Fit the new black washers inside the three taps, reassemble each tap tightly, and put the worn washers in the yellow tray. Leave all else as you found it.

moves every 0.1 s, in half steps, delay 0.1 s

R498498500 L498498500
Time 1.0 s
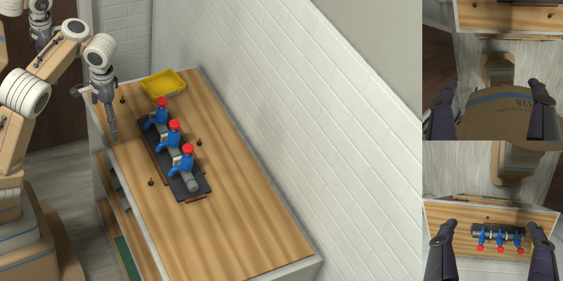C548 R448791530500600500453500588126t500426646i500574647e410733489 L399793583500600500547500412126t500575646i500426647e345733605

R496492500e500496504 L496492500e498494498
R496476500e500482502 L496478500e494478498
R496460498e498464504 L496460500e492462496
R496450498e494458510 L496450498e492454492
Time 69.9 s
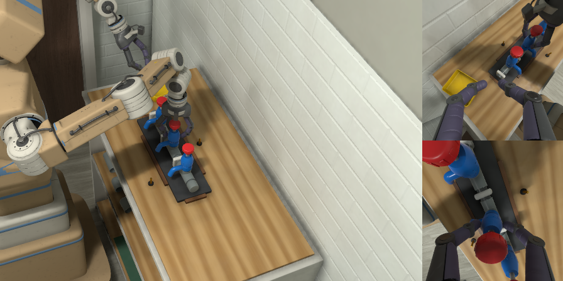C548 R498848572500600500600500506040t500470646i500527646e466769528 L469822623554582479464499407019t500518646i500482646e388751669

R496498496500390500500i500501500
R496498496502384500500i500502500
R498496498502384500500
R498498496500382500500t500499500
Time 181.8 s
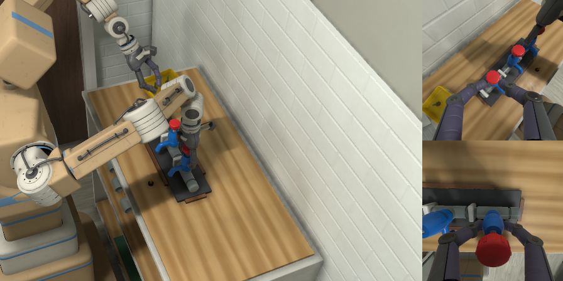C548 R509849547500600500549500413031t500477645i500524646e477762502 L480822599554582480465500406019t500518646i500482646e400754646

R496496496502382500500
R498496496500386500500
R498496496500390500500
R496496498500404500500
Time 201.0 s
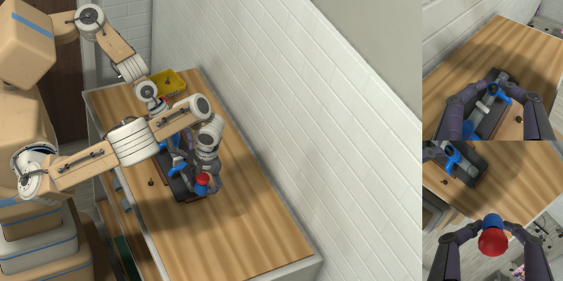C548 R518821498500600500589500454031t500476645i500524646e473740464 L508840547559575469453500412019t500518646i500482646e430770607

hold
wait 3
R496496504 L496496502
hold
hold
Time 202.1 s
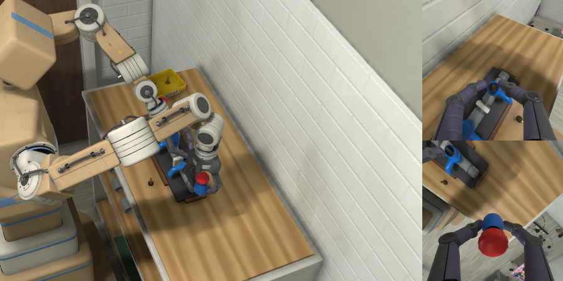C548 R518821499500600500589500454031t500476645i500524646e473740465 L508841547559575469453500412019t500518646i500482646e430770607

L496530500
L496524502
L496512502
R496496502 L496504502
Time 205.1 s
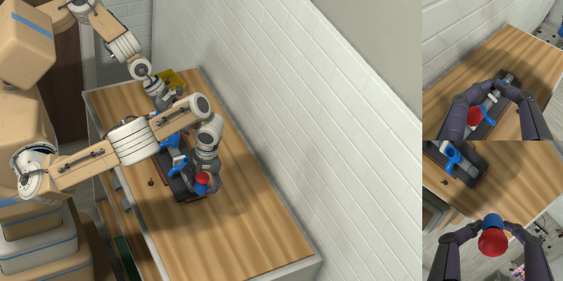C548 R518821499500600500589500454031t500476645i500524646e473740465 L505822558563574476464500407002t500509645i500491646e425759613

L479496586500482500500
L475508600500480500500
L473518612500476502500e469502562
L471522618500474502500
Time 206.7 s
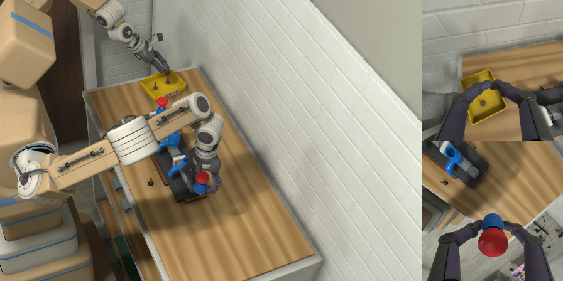C548 R518821499500600500589500454031t500476645i500524646e473740465 L487842645565574517525500403002t500509645i500491646e396769657

L492560524
L496548512
L496532504
L498514500
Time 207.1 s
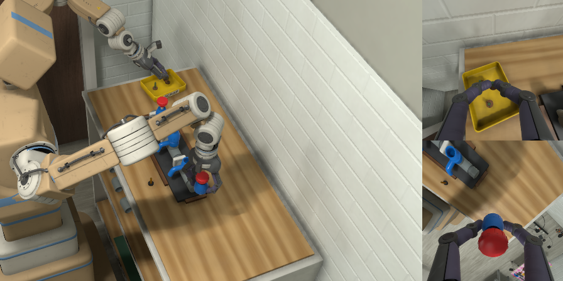C548 R518821499500600500589500454031t500476645i500524646e473740465 L486856651564575519529500404002t500509645i500491646e395777659

L498504498
hold
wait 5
L500496498
hold
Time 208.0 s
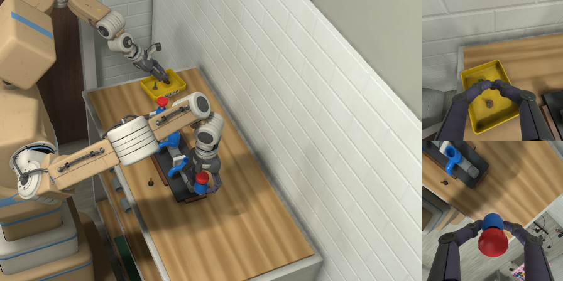C548 R518821499500600500589500454031t500476645i500524646e473740465 L486857651564574519529500404002t500509645i500491646e395779659

hold
L498496498
hold
L498498498
L498508498
L496518498
L496530498
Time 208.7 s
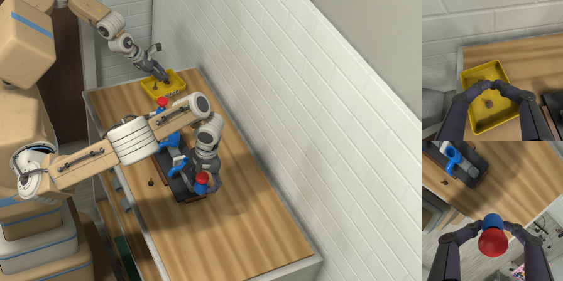C548 R518821499500600500589500454031t500476645i500524646e473740465 L486858651564574519529500404002t500509645i500491646e396779659

L498536498
L498530498
L498516498
L498506498
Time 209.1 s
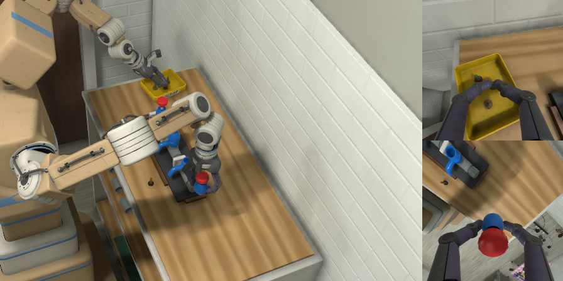C548 R518821499500600500589500454031t500476645i500524646e473740465 L486865651564575519529500404002t500509645i500491646e397783658

hold
hold
Lt500494498i500508497
Lt500498499i500503499
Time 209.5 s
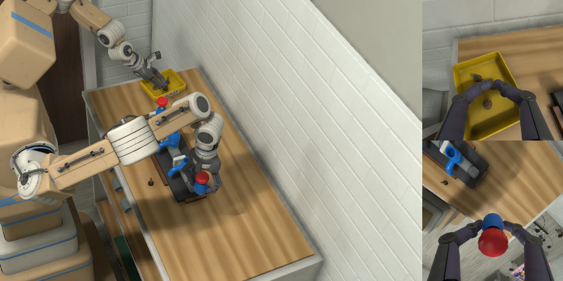C548 R518821499500600500589500454031t500476645i500524646e473740465 L486866651564574519529500404002t500509645i500491646e397784658

Lt500501500i500499500
Lt500503500i500497500
Lt500505500i500495500
Lt500508500i500492500
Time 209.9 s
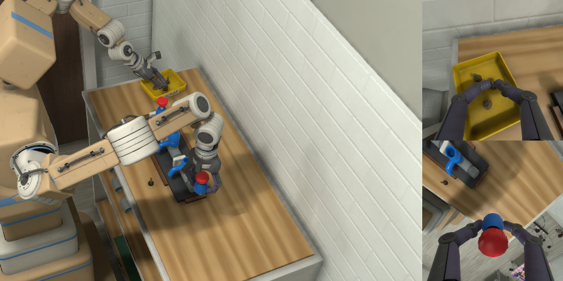C548 R518821499500600500589500454031t500476645i500524646e473740465 L486866651564574519529500404006t500512646i500489646e397784658

Lt500506500i500494500
hold
L498494500
L498484500
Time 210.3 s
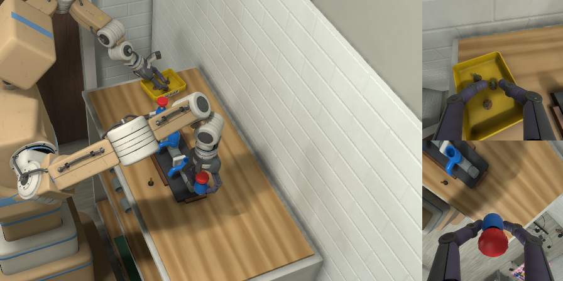C548 R518821499500600500589500454031t500476645i500524646e473740465 L486866651564575519529500404019t500518646i500483646e397784658

L498470498
L498450498500502500500
L498432498500504500500e494460500
L498420494500506500500e490452498
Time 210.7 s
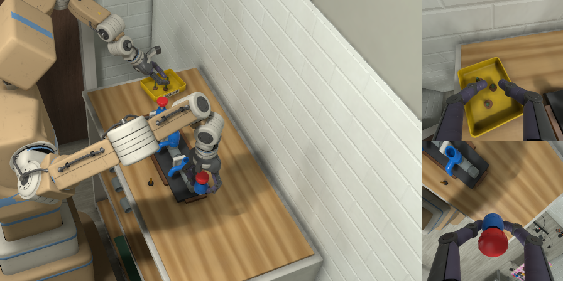C548 R518821499500600500589500454031t500476645i500524646e473740465 L486859651564574518528500404019t500519646i500482646e396781659

L498412488500508500500
L496416480500508500500
L496422472500508500500
L496430456500510502500
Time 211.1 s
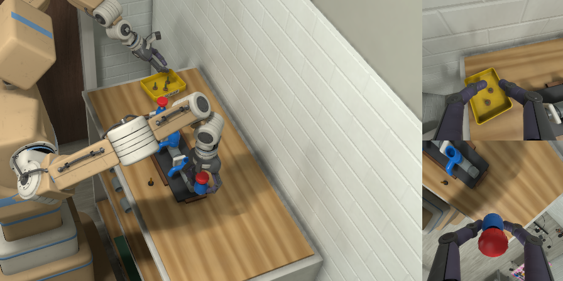C548 R518821499500600500589500454031t500476645i500524646e473740465 L485842648566574515522500402019t500519646i500482646e392771659

L497436442500512502500
L497446430500510500500
L495460422500510500500
L493474412500512500500
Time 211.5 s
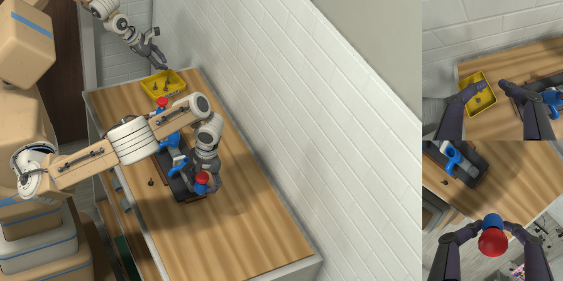C548 R518821499500600500589500454031t500476645i500524646e473740465 L485830635566574510515500401020t500519646i500482646e393763656

L493482404500514500500e534476468
L493488394500516500500e540474460
L493490384500518500500
L493492378500520500500
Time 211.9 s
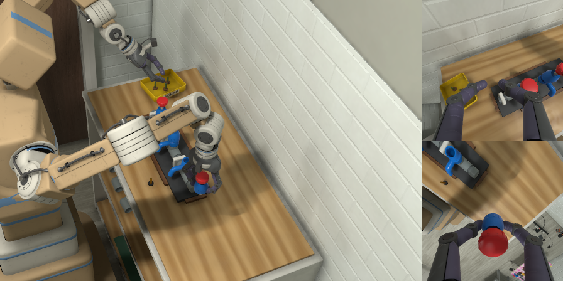C548 R518821499500600500589500454031t500476645i500524646e473740465 L484827614567574503504500400020t500519646i500482646e399757649

L493490378500520500500
L491490380500518500500
L491490382498518500500
L491490382498518500500
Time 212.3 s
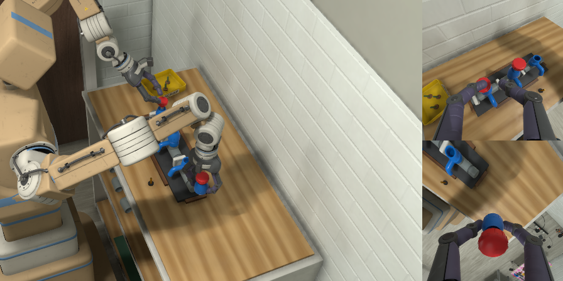C548 R518821499500600500589500454031t500476645i500524646e473740465 L482825588567574494491501400020t500519646i500482646e409753637

L493492384500518500500e537486426
L493494396500516500500
L491500406498514500500
L493510416498512500500
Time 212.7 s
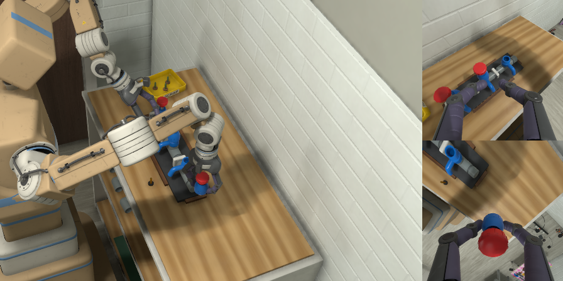C548 R518821499500600500589500454031t500476645i500524646e473740465 L481824564565575486478500402020t500519646i500482646e417750621

L493520422500512500500
L493536430500510500500
L493550440500510498500
L496564454498510498500
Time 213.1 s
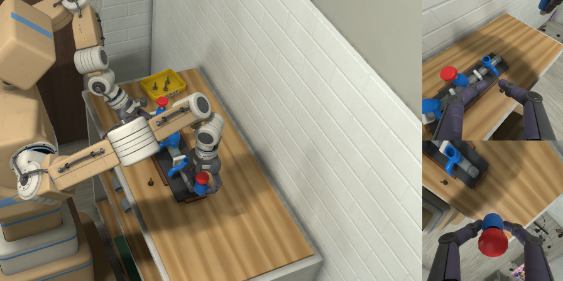C548 R518821499500600500589500454031t500476645i500524646e473740465 L480831547564575481471500404020t500519646i500482646e423753609

L496572468498508500500
L496580482500506500500
L496584490500506498500
L496572496
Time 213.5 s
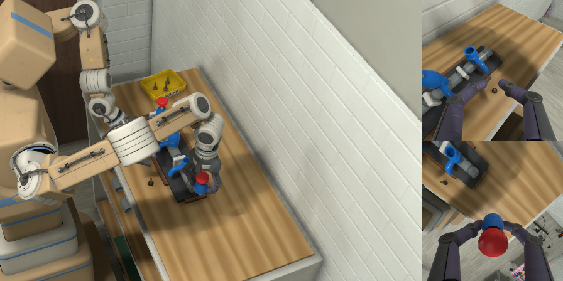C548 R518821499500600500589500454031t500476645i500524646e473740465 L480845541563575478466500406020t500519646i500482646e428764603

L496556500
L496536502500500500500
L496522502
hold
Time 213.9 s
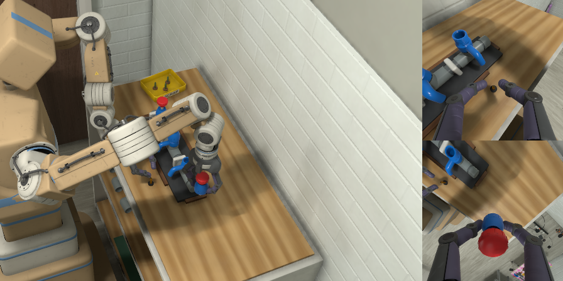C548 R518821499500600500589500454031t500476645i500524646e473740465 L480858540563574477465500406020t500519646i500482646e431773602

L498500500
hold
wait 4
L496496502
hold
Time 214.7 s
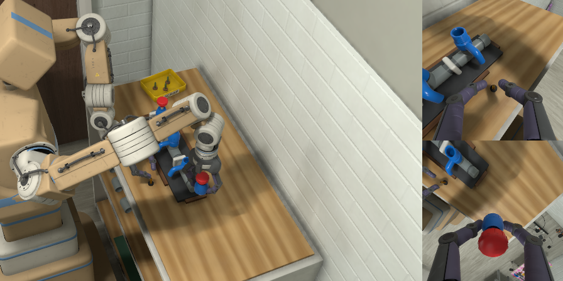C548 R518821499500600500589500454031t500476645i500524646e473740465 L480859540563574477465500406020t500519646i500482646e431774602

L496498502
hold
hold
L498506500
L498516500
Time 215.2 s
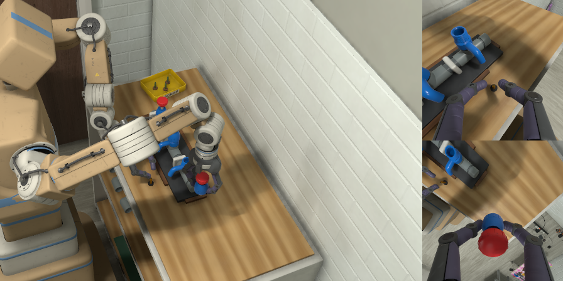C548 R518821499500600500589500454031t500476645i500524646e473740465 L480859541563574477465500406020t500519646i500482646e431774602

L498526500e504538508
L498532500e504544508
L498526500
L498514500
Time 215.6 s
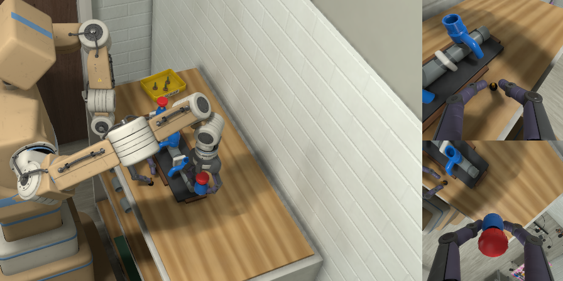C548 R518821499500600500589500454031t500476645i500524646e473740465 L480866541562575477465500406020t500519646i500482646e432781603

L496504500
hold
hold
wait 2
Lt500496500i500504500
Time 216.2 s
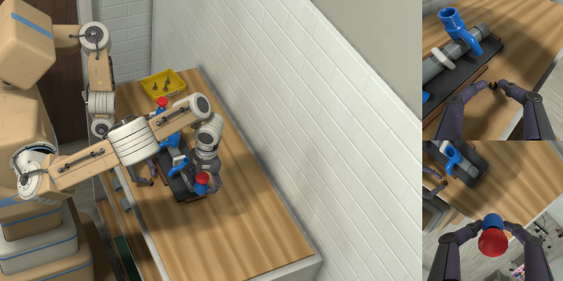C548 R518821499500600500589500454031t500476645i500524646e473740465 L480867540563574477465500406020t500519646i500482646e432782603

hold
Lt500496500i500504500
Lt500496500i500505500
Lt500496500
Lt500496500i500505500
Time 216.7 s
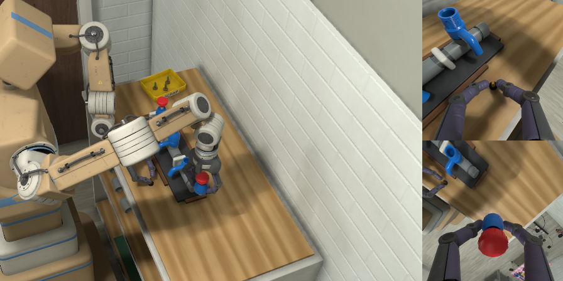C548 R518821499500600500589500454031t500476645i500524646e473740465 L480867540563574477465500406010t500514646i500487646e432782603

Lt500496500i500505500
Lt500495500i500505500
Lt500498499i500504498
Lt500495497i500509495
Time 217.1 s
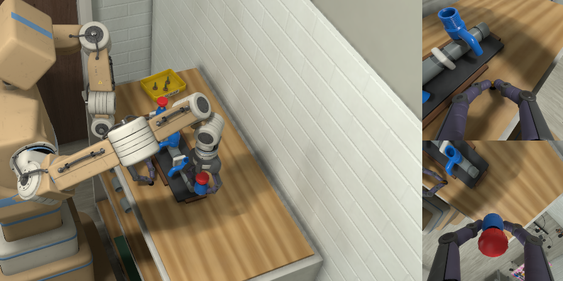C548 R518821499500600500589500454031t500476645i500524646e473740465 L480867540563574477465500406003t500510646i500490647e432782603

Lt500492495i500513493
Lt500492496i500512494
L498490500t500491496
L498480500t500492497
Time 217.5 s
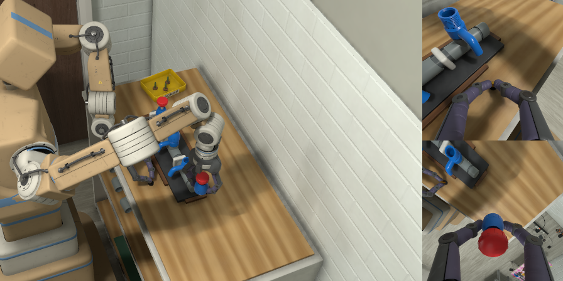C548 R518821499500600500589500454031t500476645i500524646e473740465 L480867540563574477465500406002t500510645i500491646e432782603

L500460502500502500500
L504438504500504500500
L514424506500506500500
L526420508500508500500
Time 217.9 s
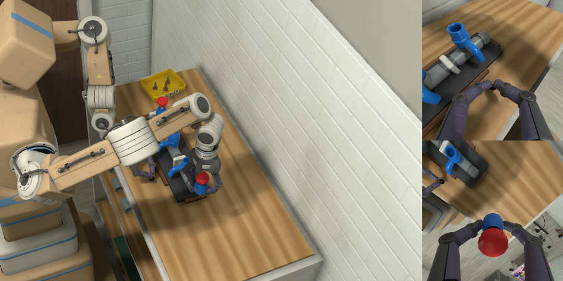C548 R518821499500600500589500454031t500476645i500524646e473740465 L481860541562574476463500407002t500510646i500491646e431777604

L544424514500508500500
L558434517500510500500
L570446519498510500500
L574458521498508498500
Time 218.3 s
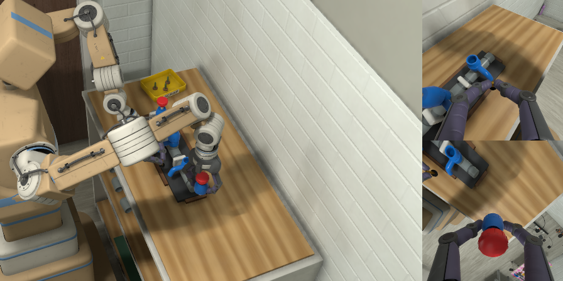C548 R518821499500600500589500454031t500476645i500524646e473740465 L490845543560575472458500409002t500510646i500491646e429768609

L570472519500506498500
L558486515500506498500
L540498512
L518506508
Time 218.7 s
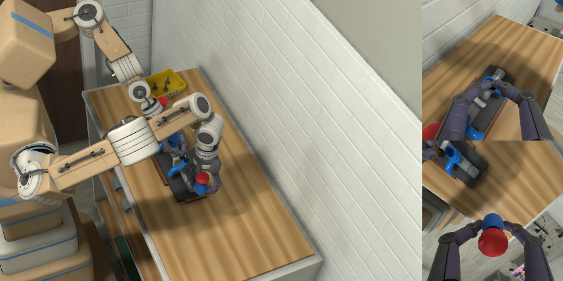C548 R518821499500600500589500454031t500476645i500524646e473740465 L505839546559575469453500412002t500510646i500491646e429768608

L506508504
hold
hold
hold
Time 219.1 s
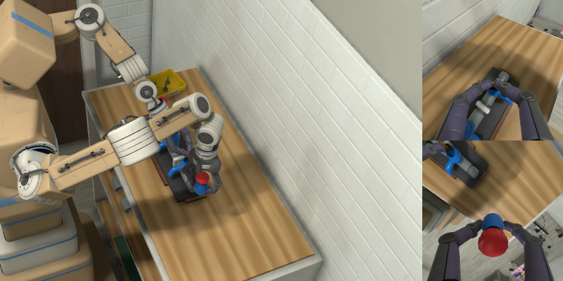C548 R518821499500600500589500454031t500476645i500524646e473740465 L508840547559574468452500412002t500510646i500491646e430770608

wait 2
L496500500
L494504498
L492506498
L494508500
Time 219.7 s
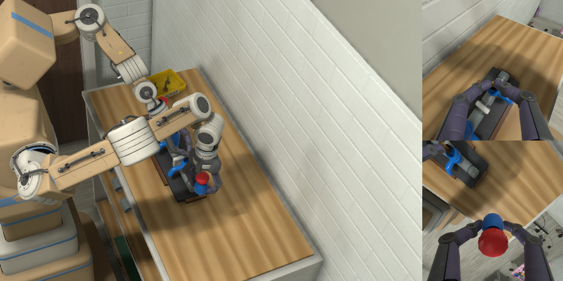C548 R518821499500600500589500454031t500476645i500524646e473740465 L508841547559574468453500412002t500510646i500491646e430771608

L496508502
L498508502
L498508500
L498508500
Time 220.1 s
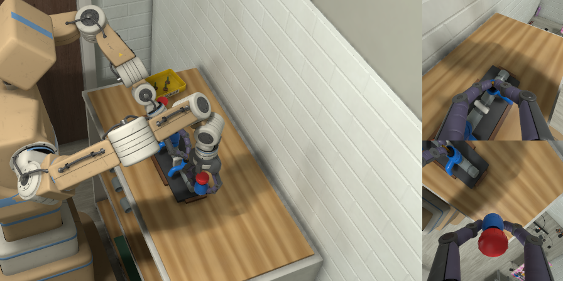C548 R518821499500600500589500454031t500476645i500524646e473740465 L507844547559574468453500412002t500510646i500491646e430772608

L496508500
L496508502
L496508502
L498510502
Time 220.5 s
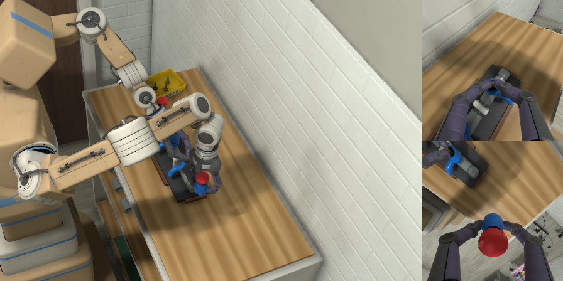C548 R518821499500600500589500454031t500476645i500524646e473740465 L507846547559574468453500412002t500510646i500491646e430773608

Rt500537480i500448464 L498510500
L496496500
hold
hold
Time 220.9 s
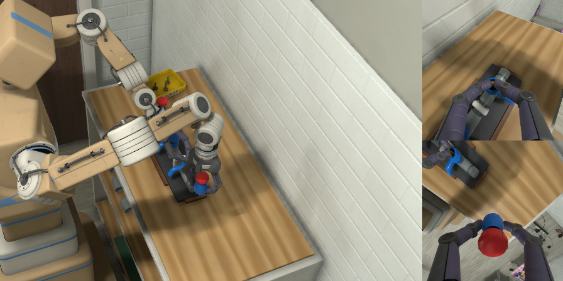C548 R518821499500600500589500454031t500476645i500524646e473740465 L507847547559574468453500412001t500510646i500491646e430774608

hold
Lt500491496i500511496
hold
Lt500492496i500510496
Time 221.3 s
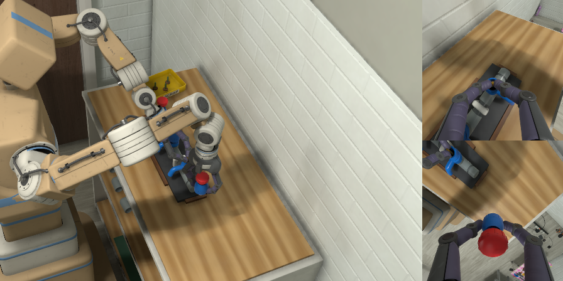C548 R518821499500600500589500454031t500476645i500524646e473740465 L507847547559574468453500412002t500510646i500491646e430774608

Lt500496499i500505498
Lt500501500i500500499
Lt500503500i500498499
Lt500505500i500496500
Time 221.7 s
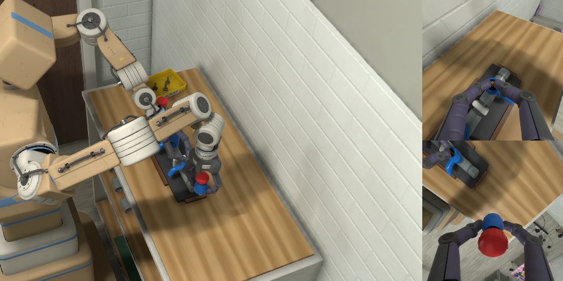C548 R518821499500600500589500454031t500476645i500524646e473740465 L507847547559574468453500412003t500510646i500490646e430774608

Lt500507500i500493500
Lt500506500
hold
hold
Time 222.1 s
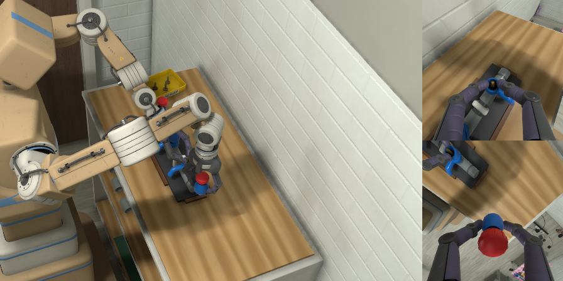C548 R518821499500600500589500454031t500476645i500524646e473740465 L507847547559574468453500412016t500517646i500484646e430774608

R494498508500498500500 L498490500
R492500518500496500500 L498478502i500499501
R488506538500490500500 L496462504
R485512562500482500500 L492446508500498502500
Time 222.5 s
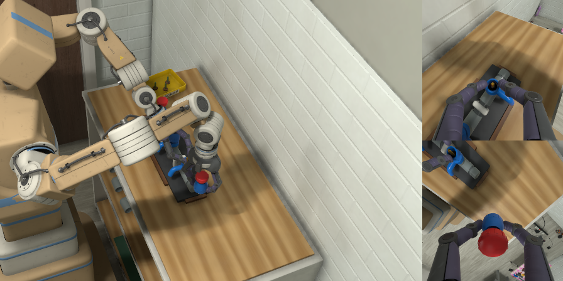C548 R518822501500600500590500455031t500476645i500524646e473740466 L507845547559574468453500412019t500518646i500483646e430773608

R479518586500472500500 L486434520502496504500
R475522602500462498500 L476432538502496504500
R475522608500458498500 L467438558502496504500
R475524608502456500500 L459446576502494506500
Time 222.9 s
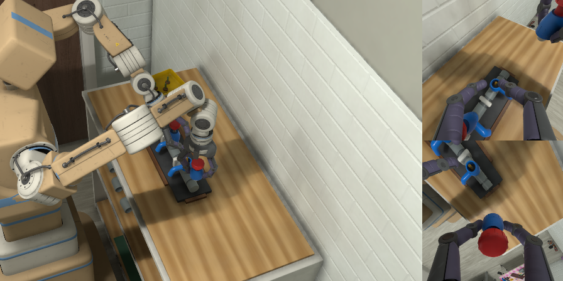C548 R514826517500600500597500474031t500476645i500524646e474742478 L505833551558576470454500411020t500518646i500482647e427764611

R475528602502460500500 L451454591504492506500
R479528588502468500500 L447464601504492508500
R483528568502478500500 L445470605504492508500
R487526550502486500500 L445474605502492508500
